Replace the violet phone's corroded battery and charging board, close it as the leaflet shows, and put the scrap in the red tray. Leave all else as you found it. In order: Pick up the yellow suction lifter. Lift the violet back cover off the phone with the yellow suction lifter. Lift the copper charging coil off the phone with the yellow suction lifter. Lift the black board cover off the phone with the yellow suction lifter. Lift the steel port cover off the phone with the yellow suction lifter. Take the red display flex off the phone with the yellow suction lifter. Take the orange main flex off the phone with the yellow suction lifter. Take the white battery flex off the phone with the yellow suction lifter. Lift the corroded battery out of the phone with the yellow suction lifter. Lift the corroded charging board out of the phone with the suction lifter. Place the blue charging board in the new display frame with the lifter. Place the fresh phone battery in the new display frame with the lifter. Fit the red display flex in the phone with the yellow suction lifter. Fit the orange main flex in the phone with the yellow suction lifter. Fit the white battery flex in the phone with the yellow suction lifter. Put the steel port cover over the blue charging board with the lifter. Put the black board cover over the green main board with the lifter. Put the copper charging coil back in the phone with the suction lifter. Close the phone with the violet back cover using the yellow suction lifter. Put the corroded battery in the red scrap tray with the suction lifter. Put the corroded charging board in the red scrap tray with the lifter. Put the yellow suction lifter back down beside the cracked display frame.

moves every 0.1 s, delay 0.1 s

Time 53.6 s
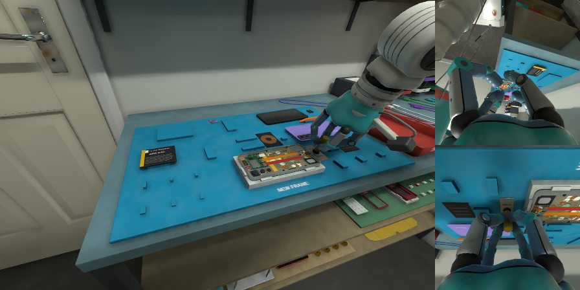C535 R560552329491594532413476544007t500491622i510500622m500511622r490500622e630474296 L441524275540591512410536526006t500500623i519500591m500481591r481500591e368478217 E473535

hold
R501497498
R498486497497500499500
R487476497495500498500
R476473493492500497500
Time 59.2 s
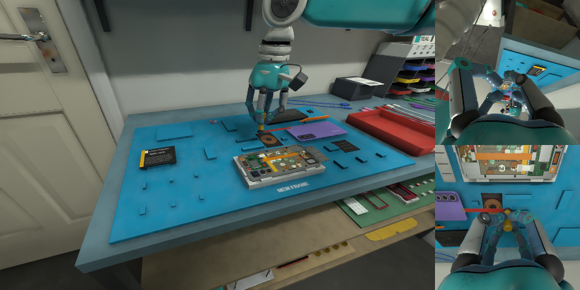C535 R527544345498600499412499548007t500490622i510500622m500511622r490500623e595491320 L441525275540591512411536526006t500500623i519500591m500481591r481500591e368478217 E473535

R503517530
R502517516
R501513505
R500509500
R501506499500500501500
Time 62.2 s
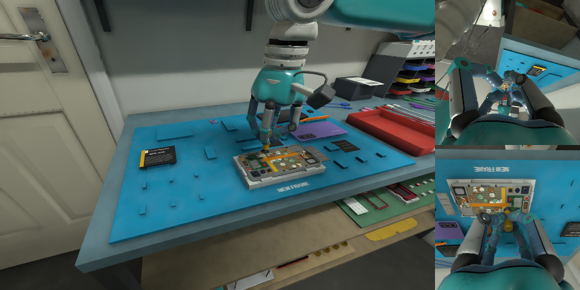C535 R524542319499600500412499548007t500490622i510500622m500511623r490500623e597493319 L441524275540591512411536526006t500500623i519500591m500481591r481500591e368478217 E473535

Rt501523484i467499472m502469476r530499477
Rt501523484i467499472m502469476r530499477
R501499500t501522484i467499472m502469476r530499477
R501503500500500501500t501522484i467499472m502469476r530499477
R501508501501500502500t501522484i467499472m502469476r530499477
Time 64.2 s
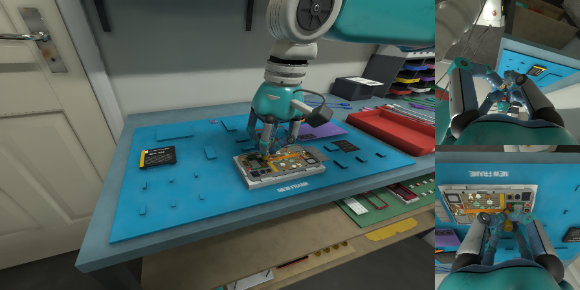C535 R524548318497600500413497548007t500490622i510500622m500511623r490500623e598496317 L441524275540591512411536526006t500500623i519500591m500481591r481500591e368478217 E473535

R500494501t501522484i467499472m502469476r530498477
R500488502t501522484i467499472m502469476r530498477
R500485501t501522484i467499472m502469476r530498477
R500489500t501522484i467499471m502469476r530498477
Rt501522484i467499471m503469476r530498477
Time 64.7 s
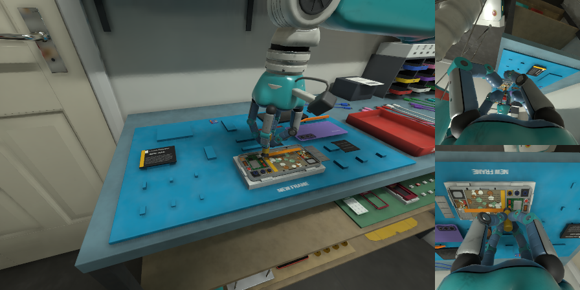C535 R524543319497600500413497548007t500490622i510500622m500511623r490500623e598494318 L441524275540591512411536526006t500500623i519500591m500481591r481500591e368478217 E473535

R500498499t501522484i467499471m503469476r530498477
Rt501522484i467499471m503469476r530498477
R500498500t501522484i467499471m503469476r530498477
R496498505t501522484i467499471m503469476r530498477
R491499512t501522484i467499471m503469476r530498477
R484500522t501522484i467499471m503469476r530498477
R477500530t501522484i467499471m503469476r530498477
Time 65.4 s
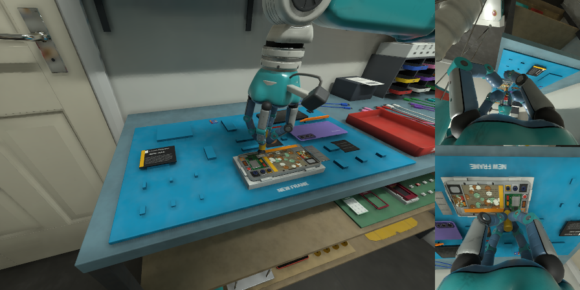C535 R522543321497600500412497548007t500490622i510500622m500511623r490500623e596494319 L441524275540591512411536526006t500500623i519500591m500481591r481500591e368478217 E473535

R473499536t501522484i467499471m503469476r530498477
R472499538t501522484i467499471m503469476r530498477
R472500538500499500500t501522484i467499471m503469476r530498477
R473502537t501522484i467499471m503469476r530498477
R478510529t501522484i467499471m503469476r530498477
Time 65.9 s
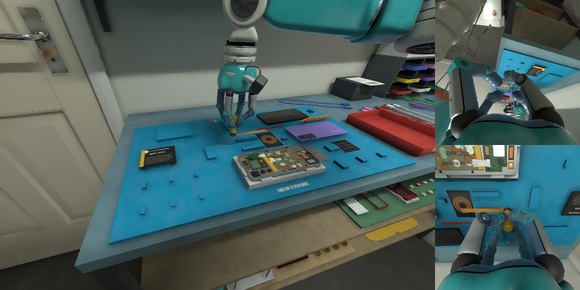C535 R508544341497600499412498548007t500490622i510500622m500511623r490500623e579494324 L441524275540591512411536526006t500500623i519500591m500481591r481500591e368478217 E473535

R486517518t501522484i467499471m503469476r530498477
R494517508t501522484i467499471m503469476r530498477
R499512502t501522484i467498471m503469476r530498477
R500508500t501522484i467498471m503469476r530498477
R501505499500500502500t501522484i467498471m503469476r530498477
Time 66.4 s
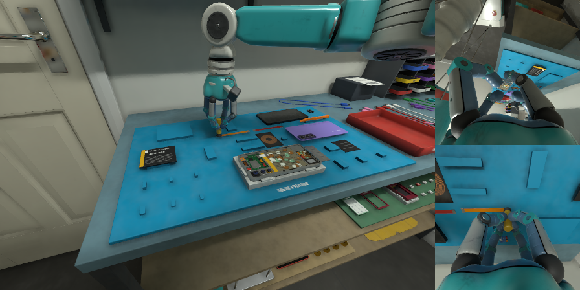C535 R501552350497600499412498548007t500490622i510500622m500511623r490500623e569497324 L441524275540591512411536526006t500500623i519500591m500481591r481500591e368478217 E473535

R504504499498500507500t501522484i467498471m503469476r530498477
R506504500496501512500t501522484i467498471m503469476r530498477
R507505501495501514500t501522484i467498471m503469476r529498478
R508505501495500514500t501522485i467498472m503469476r529498478
R508506501495500514500t501522484i467498471m503468475r529498478
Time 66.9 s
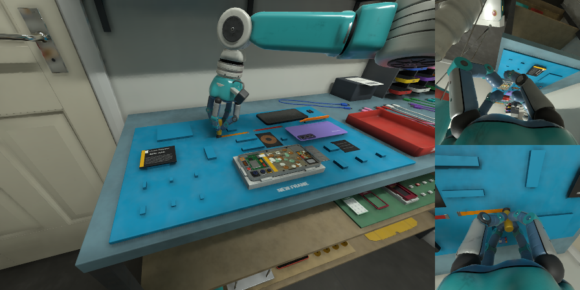C535 R502552351481598495414486548007t500491622i510500622m500511623r490500622e577500323 L441524275540591512411536526006t500500623i519500591m500481591r481500591e368478217 E473535

R508507501495500513500t501522484i467499471m503468475r529498478
R506506500497500508500t501522484i467499471m503468475r529498478
Rt501522484i467499471m503468475r529498478
R501506498t501522484i467499471m503469475r529498478
Rt501522484i467499471m503468475r529498478
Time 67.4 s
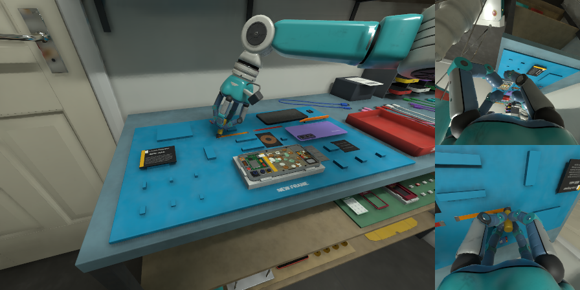C535 R504553352464593490417473549007t500491622i510500622m500511623r490500622e584503320 L441524275540591512411536526006t500500623i519500591m500481591r481500591e368478217 E473535

R502504498t501522484i467499471m503468475r529498478
R502494497500500498500t501522485i467499472m503468476r529498479
R504482493500500496500t501522484i467499471m503469475r529498478
R510473483502500493500t501522485i467499472m503469476r529498478
R517473471504500489500t501522484i467499471m503469475r530498477e515479504
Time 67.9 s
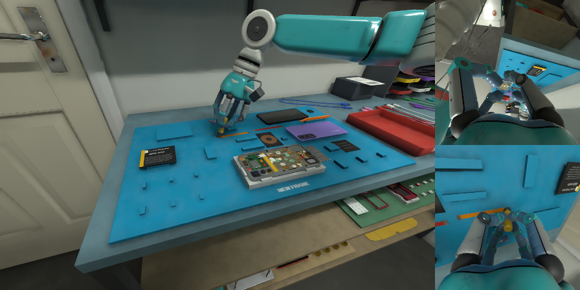C535 R505549350466594490416475549007t500490622i510500622m500511623r490500623e585501320 L441524275540591512411536526006t500500623i519500591m500481591r481500591e368478217 E473535

R524483463504500487500t501522484i467499471m503469475r530498477e518483501
R528493459503500487500t501522484i467499471m503469475r530498477
R528497458503500488500t501522484i467499471m503469475r530498477
R525497461503500489500t501522485i467499472m503469476r530498478
R519498471502500492500t501522485i467499472m503469476r530498478
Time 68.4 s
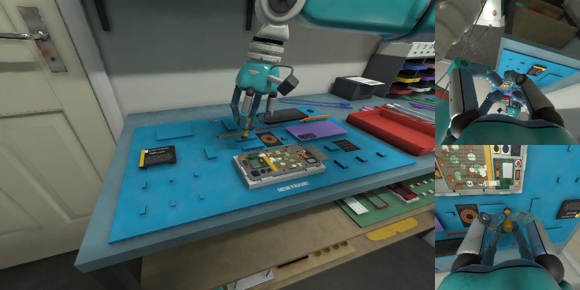C535 R517542331488599497413491548007t500490622i510500622m500511623r490500623e595494319 L441524275540591512411536526006t500500623i519500591m500481591r481500591e368478217 E473535

R511498483501500495500t501522484i467499471m503469475r530498477
R505498493t501522484i467499472m503469476r530498478
Rt501522484i467499472m503469476r530498478
Rt501522484i467499472m503469476r530498478
Rt501522484i467499472m503469476r530498478
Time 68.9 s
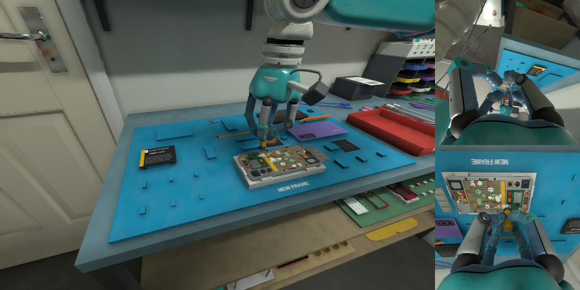C535 R523542322496600499412497548007t500490622i510500622m500511623r490500623e597493319 L441524275540591512411536526006t500500623i519500591m500481591r481500591e368478217 E473535

R500499499t501522484i467499472m503469476r530498478
R500503499t501522484i467499472m503469476r530498478
R500508500501499499500t501522484i467499471m503469476r530498477
R500509500t501522484i467499471m503469476r530498477
R500507500501500500500t501522484i467499472m503469476r530498478
R500504500t501522484i467498472m503469476r530498478
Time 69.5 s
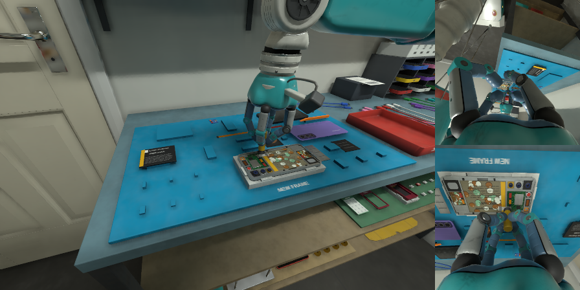C535 R523546322497600500412498547007t500490622i510500622m500511623r490500623e596494318 L441524275540591512411536526006t500500623i519500591m500481591r481500591e368478217 E473535

R500502500t501522484i467498472m503469476r530498478
R500501499t501522484i467498471m503469476r530498477
R501500498t501522484i467498471m503469475r530498477
R501500497t501522484i467498471m503469475r530498477
R501501497t501522485i467498472m503469476r530498478
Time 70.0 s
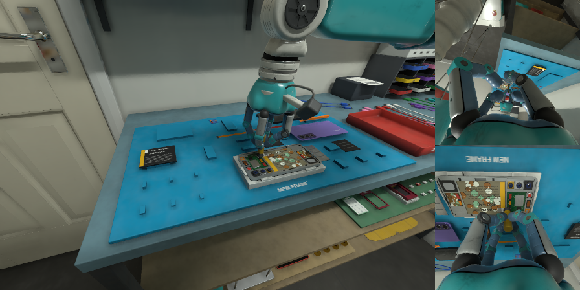C535 R523547323497600500412497548007t500490622i510500622m500511623r490500623e596495318 L441524275540591512411536526006t500500623i519500591m500481591r481500591e368478217 E473535

R502501496t501522485i467498472m503469476r530498478
Rt501522485i467498472m503469476r530498478
R501500497t501522484i467498471m503469475r530498477
R501501496t501522484i467498472m503469476r530498477
Rt501522484i467498472m503469476r530498477
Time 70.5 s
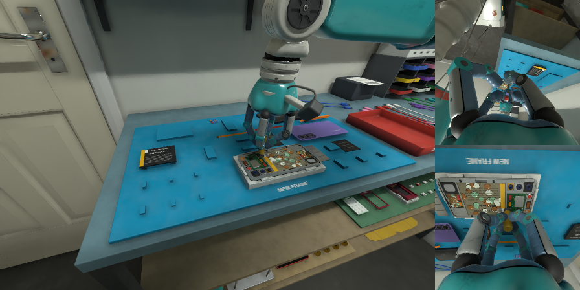C535 R523547322497600501412497548007t500490622i510500622m500511623r490500623e597495318 L441524275540591512411536526006t500500623i519500591m500481591r481500591e368478217 E473535

R502500498t501522485i467498472m503469476r530498478
R501498499t501522485i467498472m503469476r530498478
R500494501t501522484i467498471m503469476r530498477
R500489501t501522484i467498471m503469476r530498477
R500485501t501522484i467498472m503469476r530498477
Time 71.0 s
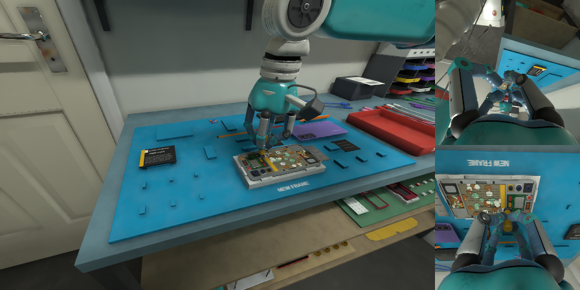C535 R523546322497600500412497548007t500490622i510500622m500511623r490500623e597495318 L441524275540591512411536526006t500500623i519500591m500481591r481500591e368478217 E473535

R500489500t501522484i467498472m503469476r530498477
Rt501522484i467498472m503469476r530498477
Rt501522484i467498471m503469476r530498477
Rt501522484i467498471m503469476r530498477
R499498500t501522484i467498472m503469476r530498477
R493498503t501522484i467498472m503469476r530498477
R484499508t501522484i467498472m503469476r530498477
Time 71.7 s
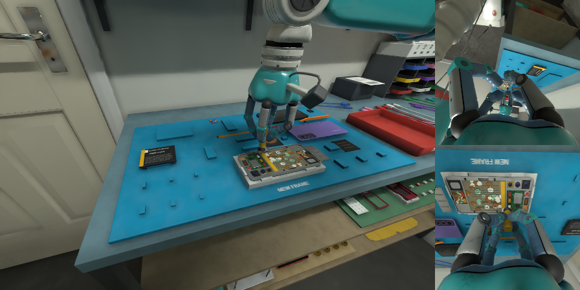C535 R523543322497600500412497548007t500490622i510500622m500511623r490500623e596493319 L441524275540591512411536526006t500500623i519500591m500481591r481500591e368478217 E473535

R473499514t501522484i467498472m503469476r530498477
R465500518501500499500t501522484i467498472m503469476r530498477
R464506518t501522484i467498472m503469476r530498477
R468512516t501522484i467498472m503469476r530498477
R480515510t501522484i467498472m503469476r530498477
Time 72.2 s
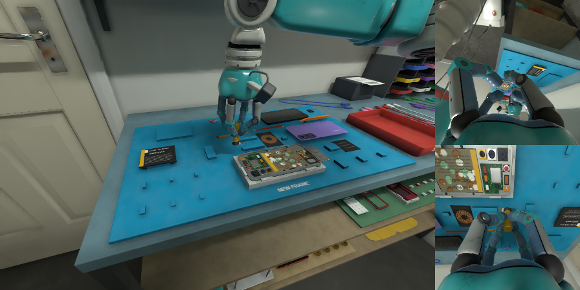C535 R508545330498600500412498548007t500490622i510500622m500511623r490500623e581496323 L441524275540591512411536526006t500500623i519500591m500481591r481500591e368478217 E473535

R492514503t501522484i467498472m503469476r530498477
R499511500t501522484i467498472m503469476r530498477
R500508499t501522484i467498472m503469476r530498477
R500506499t501522484i467498472m503469476r530498477
R501505499500500501500t501522484i467498471m503469476r530498477
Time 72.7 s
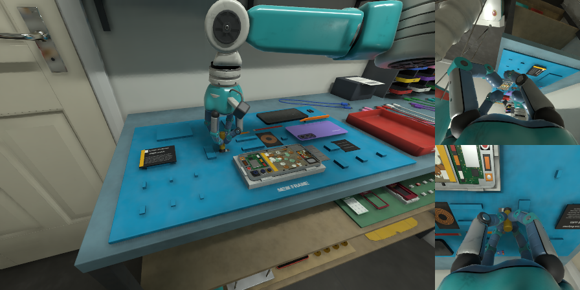C535 R502552333498600501412498548007t500490622i510500622m500511623r490500623e575500323 L441524275540591512411536526006t500500623i519500591m500481591r481500591e368478217 E473535

R503506500498500506500t501522484i467498471m503469476r530498477
R506506500496500512500t501522485i467498472m503469476r530498477
R508507501495500514500t501522485i467498472m503469476r530498478
R508507501495500514500t501522485i467498472m503469476r529498478
R508508501495501514500i469500476m500468475r531500475
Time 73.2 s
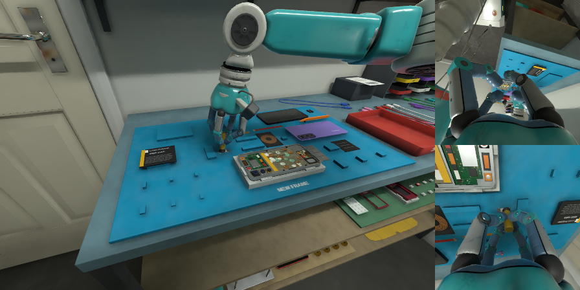C535 R503552334483598497413486548007t500491622i510500622m500511623r490500622e583501321 L441524275540591512411536526006t500500623i519500591m500481591r481500591e368478217 E473535

R508509500495501513500
R507508500497500508500
hold
hold
hold
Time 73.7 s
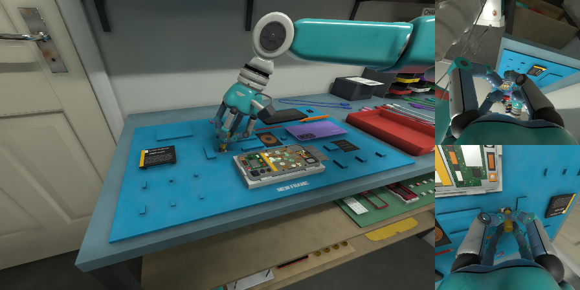C535 R505552335464593492417473549007t500491622i511500622m500511623r490500622e592504317 L441524275540591512411536526006t500500623i519500591m500481591r481500591e368478217 E473535

R503496498500500498500
R506484496500500496500
R514474492502500492500
R525472486504500489500
R536481481504500488500
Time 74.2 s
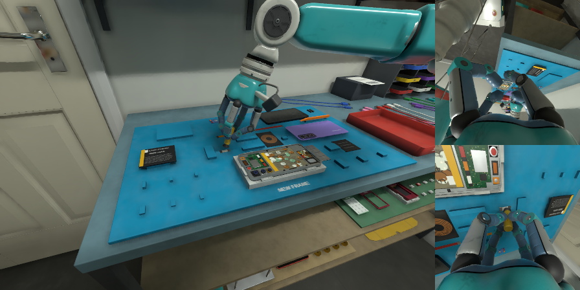C535 R508547332471595493415478549007t500490622i511500623m500511623r490500622e594500317 L441524275540591512411536526006t500500623i519500591m500481591r481500591e368478217 E473535

R542491479503500487500
R543497479503500487500
R539498481503500489500
R529498486502500492500
R517499491501500495500
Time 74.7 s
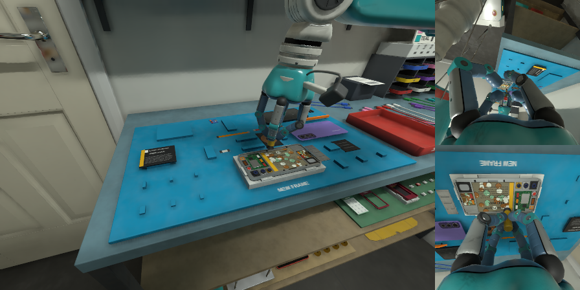C535 R530542322493600500412494548007t500490622i511500623m500511623r490500622e606491315 L441524275540591512411536526006t500500623i519500591m500481591r481500591e368478217 E473535

R508499495
R502498498500500499500
R500498500
hold
hold
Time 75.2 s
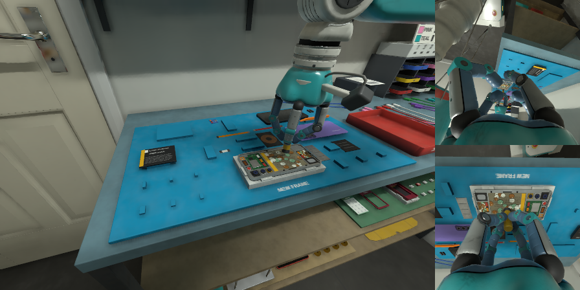C535 R535542320498600501412498548007t500490622i511500623m500511623r490500622e608489314 L441524275540591512411536526006t500500623i519500591m500481591r481500591e368478217 E473535

hold
R501505499499500501500
R501511500498500502500
R501510500498500501500t500522484i468500474
R500506499
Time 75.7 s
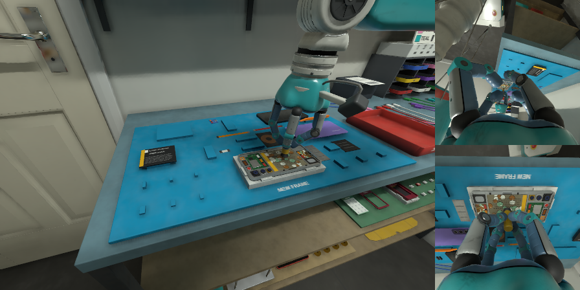C535 R535546320497600499412498548007t500490622i511500623m500511623r490500622e608490313 L441524275540591512411536526006t500500623i519500591m500481591r481500591e368478217 E473535

R500504499
R500503499
R500502500
hold
R501499500
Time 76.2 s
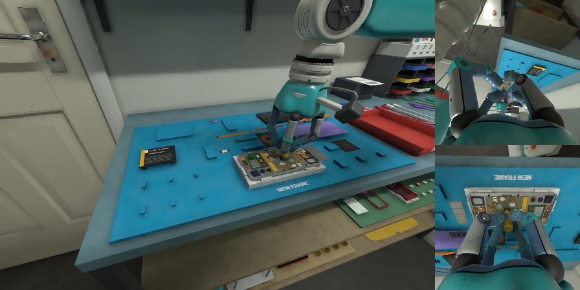C535 R535548320496600499412498548007t500490622i511500622m500511623r490500622e608492313 L441524275540591512411536526006t500500623i519500591m500481591r481500591e368478217 E473535

R501497500
R500495500
R500492499
R500488499
R500487499
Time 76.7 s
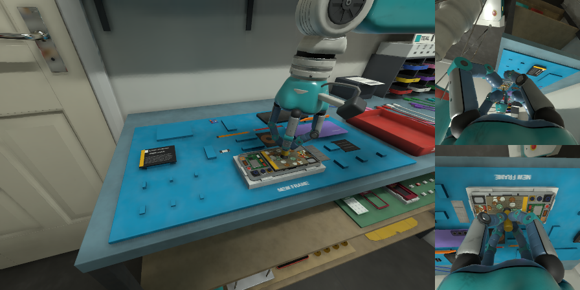C535 R535546320497600498412498548007t500490622i511500622m500511623r490500622e608491313 L441524275540591512411536526006t500500623i519500591m500481591r481500591e368478217 E473535

R501492500
R501496500
hold
hold
R494498507
R486499516
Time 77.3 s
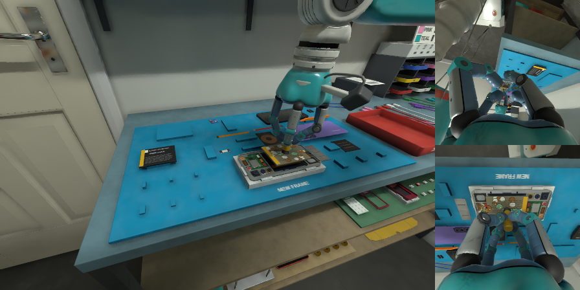C535 R535543320497600498412498548007t500490622i511500622m500511623r490500622e609489313 L441524275540591512411536526006t500500623i519500591m500481591r481500591e368478217 E473535

R477499527
R472499534
R472500533
R477501528
R485503518
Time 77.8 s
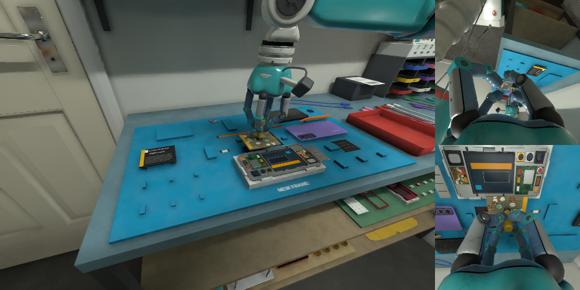C535 R523544335497600498412498548007t500490622i511500622m500511623r490500622e595493320 L441524275540591512411536526006t500500623i519500591m500481591r481500591e368478217 E473535

R492506510
R496509504
R499511501
R500510499
R500506500
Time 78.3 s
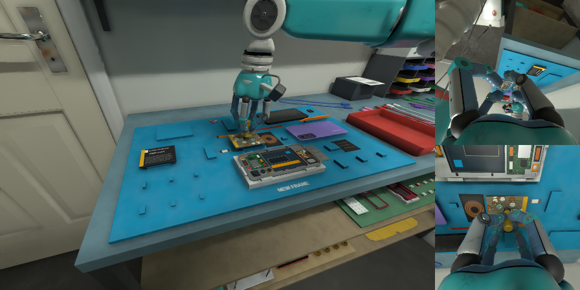C535 R518549341497600498412498548007t500490622i511500622m500511623r490500622e589496321 L441524275540591512411536526006t500500623i519500591m500481591r481500591e368478217 E473535

R498503501498500495500
R496503502494500489500
R494503503493500486500
R494504503493500486500i468499474m500469476r531499475
R494504503493499486500e466496506
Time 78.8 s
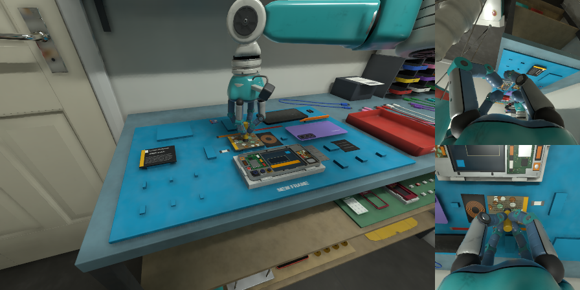C535 R517550342510599491413513548007t500490622i511500622m500510622r490500622e580496324 L441524275540591512411536526006t500500623i519500591m500481591r481500591e368478217 E473535

R495505502493500487500t500523484i468499475m500470477r531499476e468494505
R498505501496500492500i468499475r531499476e481496503
Ri468499474r531499475
Ri468499474m500469476r531499475
Ri468499474r531499475
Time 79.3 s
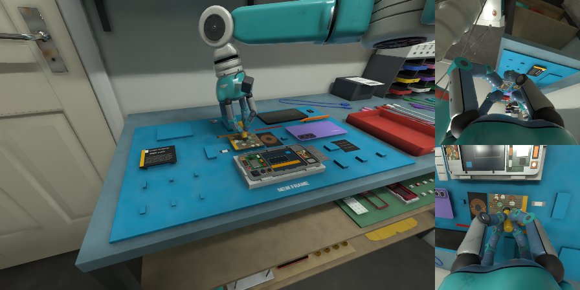C535 R515550343526595482417532545007t500490622i511500622m500511622r490500622e568493326 L441524275540591512411536526006t500500623i519500591m500481591r481500591e368478217 E473535

R502502499i468499474r531499475
R504493497500500501500i468499474r531499475e507492502
R509483495501500503500i468499474r531499475e516483504
R522478488504500507500i468499474r531499475e539483500
R536483478505501510500i468499474r531498475e559488492
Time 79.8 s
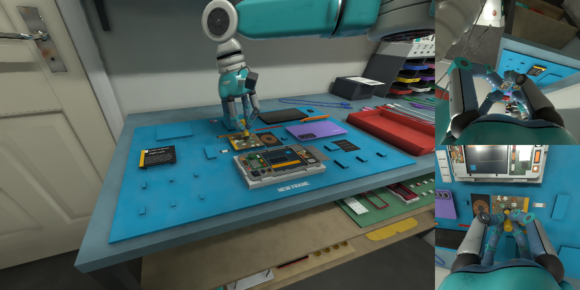C535 R517547341525595483416530545007t500490622i511500622m500511623r490500622e571489326 L441524275540591512411536526006t500500623i519500591m500481591r481500591e368478217 E473535

R545490473506501512500i468498474r531498475
R547496472506500512500i468498474r531498475
R545498472505500511500i468498474r531498475e566489469
R541497474505500510500i468498474r531498475e557483467
R530498481503500507500i468498474r531498475
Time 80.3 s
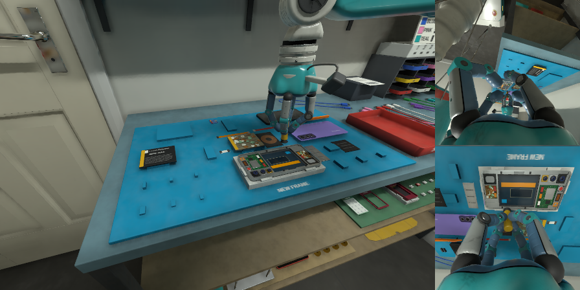C535 R539543328504600495412506548007t500490622i511500622m500511623r490500622e607483316 L441524275540591512411536526006t500500623i519500591m500481591r481500591e368478217 E473535

R517498489502500505500i468498474r531498475
R507498495i468498474r531498475
Ri468498474r531498475
Ri468498474r531498475
Ri468498474r531498475
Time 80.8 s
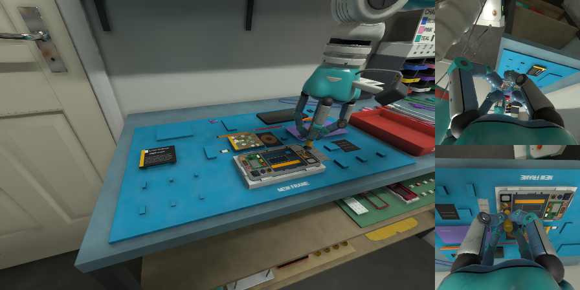C535 R547542323496600499412497548007t500490622i511500622m500511623r490500622e619476308 L441524275540591512411536526006t500500623i519500591m500481591r481500591e368478217 E473535

R500500500i468498474r531498475
R501504500i468498474r531498475
R501508499i468498474r531498475
R501509499i468498474r531498475
R501507499i468498474r531498475
R500505500i468498474r531498475
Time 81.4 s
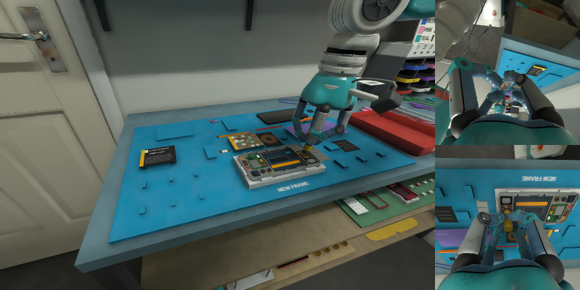C535 R548546323496600499412497548007t500490622i511500622m500511623r490500622e619478308 L441524275540591512411536526006t500500623i519500591m500481591r481500591e368478217 E473535

R500502500i468498474r531498475
R500500499i468498474r531498475
R499500499i468498474r531498475
Ri468498474r531498475
R499500499i468498474r531498475
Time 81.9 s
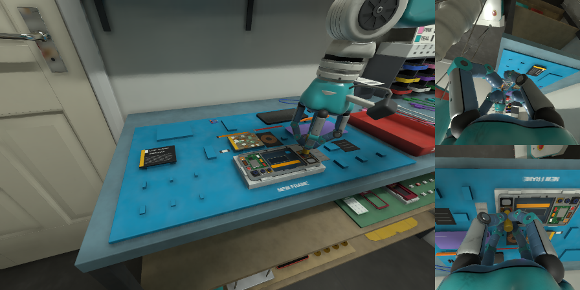C535 R548548323496600499412497548007t500490622i511500622m500511623r490500622e618479308 L441524275540591512411536526006t500500623i519500591m500481591r481500591e368478217 E473535

R498500499i468498474r531498475
R498500499i468498474m500469477r531498475
R498500499i468498474r531498475
Ri468498474r531498476
Ri468498474r531498476
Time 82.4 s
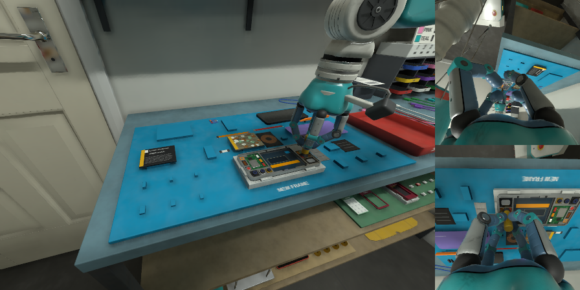C535 R547548323497600499412497548007t500490622i511500622m500511623r490500622e618480308 L441524275540591512411536526006t500500623i519500591m500481591r481500591e368478217 E473535

Ri468498474r531498476
Ri468498474r531498476
Ri468498474r531498476
Ri468498474r531498476
R500498499i468498474r531498476
R502494500i468498474r531498476
R502489500i468498473m500469476r531498475
R501485500t500520487i472497479m500473481r527497480
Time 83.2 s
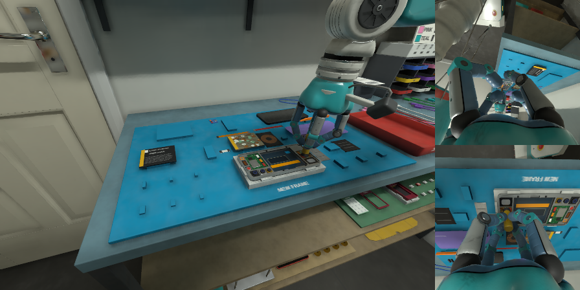C535 R547547323496600499412497548007t500490622i511500622m500511623r490500622e618479308 L441524275540591512411536526006t500500623i519500591m500481591r481500591e368478217 E473535

R501489500i472497479r527497480
Ri472497479r527497480
R500498499i472497479r527497480
Ri471497479r527497480
Ri471497479r527497480
Ri471497479r527497480
R504498501t500520486i471497478r527497480
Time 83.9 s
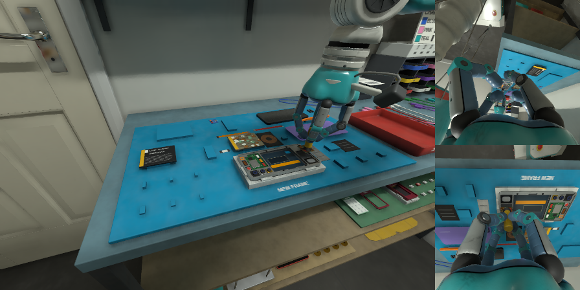C535 R548543323496600499412497548008t500490622i511500623m500511623r490500622e619477308 L441524275540591512411536526006t500500623i519500591m500481591r481500591e368478217 E473535

R510499503i471497478r527497480
R521499508i471497478r527497480
R534499514i471497478r527497480
R544499517i471497478r527497480
R548499519499500501500i471497478r527497480
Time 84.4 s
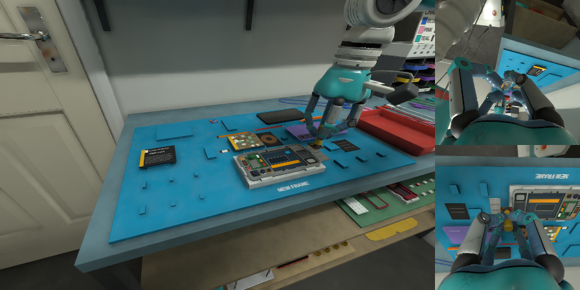C535 R557543327496600499412497548008t500490622i511500623m500511623r490500622e624471303 L441524275540591512411536526006t500500623i519500591m500481591r481500591e368478217 E473535

R550499520i471497478r527497480
R551499520i471497478r527497480
R550500520i471497478r527497480
R549503520t500518488i474497481m499476484r524497483
R539510515t500517489i475497482m499477485r523497484
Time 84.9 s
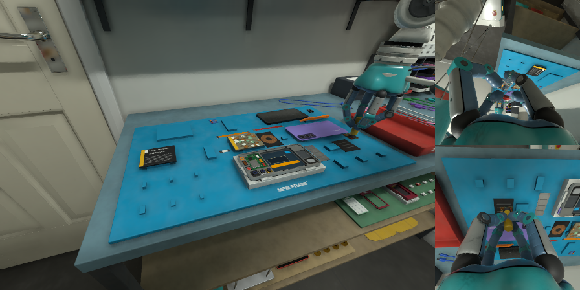C535 R584544338495600498412497548008t500490622i511500623m500511623r490500622e630457293 L441524275540591512411536526006t500500623i519500591m500481591r481500591e368478217 E473535

R523517508500500499500i475497482r523497484
R510518503i475497482r523497484
R503513501i475497482r523497484
R500509499i475497482r523497484
R500508499t500518488i474497481m499476484r524497483
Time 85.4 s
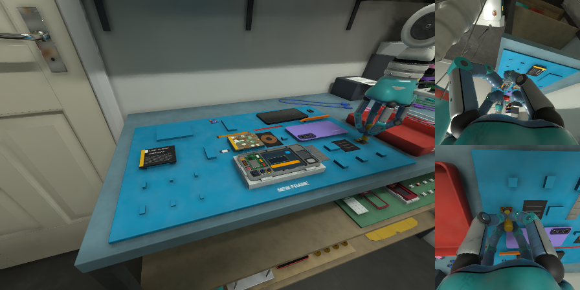C535 R596552342496600497412498548008t500490622i511500623m500511623r490500622e631459292 L441524275540591512411536526006t500500623i519500591m500481591r481500591e368478217 E473535

R500509502496500499500t500520486i471497478m499473481r527497480
R499509504490500497500t500521485i469500476m500469476r530500477
R498509506486500496500t500522485i468500475m500468475r531500476
R498509507484500496500
R497509508484500495500
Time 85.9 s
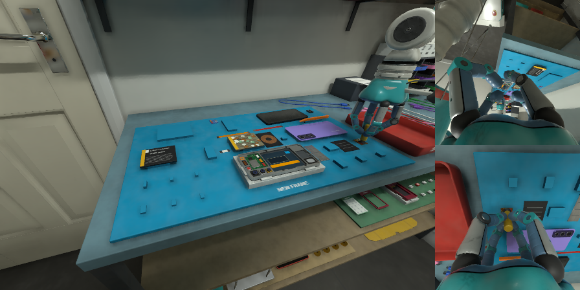C535 R596552344500599486412507547007t500490622i511500622m500510622r491500622e629466297 L441524275540591512411536527006t500500623i519500591m500481591r481500591e368478218 E473535

R497510508484500495500
R498510506488500496500
R499509500494499498500
hold
hold
